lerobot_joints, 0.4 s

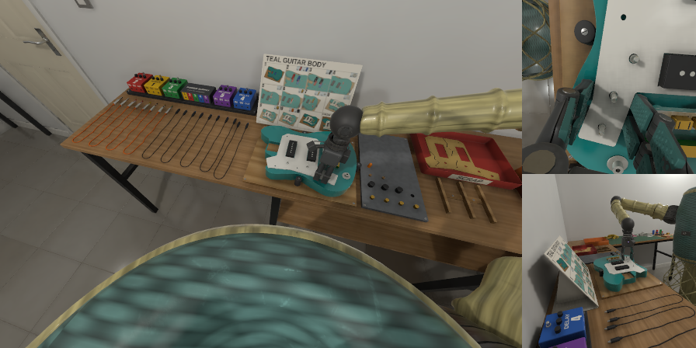R joints 116 49 55 131 -87 -68 7, 546 -173 76, 0 0 -100, 94 -35 0, 50. Torso joints 648. Base. Head 7 55. Camera 122 8 636, 57 7 -82, 12 -99 0
{"j1.pos": 116.1, "j2.pos": 49.3, "j3.pos": 54.5, "j4.pos": 131.3, "j5.pos": -86.9, "j6.pos": -68.0, "j7.pos": 6.8, "grip.pos": 44, "t1.pos": 648.2, "forward.pos": 0.0, "left.pos": 0.0, "turn_left.pos": 0.0, "pan.pos": 6.8, "tilt.pos": 55.0}

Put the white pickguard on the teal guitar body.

{"j1.pos": 117.2, "j2.pos": 49.9, "j3.pos": 55.9, "j4.pos": 131.6, "j5.pos": -85.2, "j6.pos": -69.4, "j7.pos": 6.3, "grip.pos": 56, "t1.pos": 648.3, "forward.pos": 0.0, "left.pos": 0.0, "turn_left.pos": 0.0, "pan.pos": 6.8, "tilt.pos": 54.9}
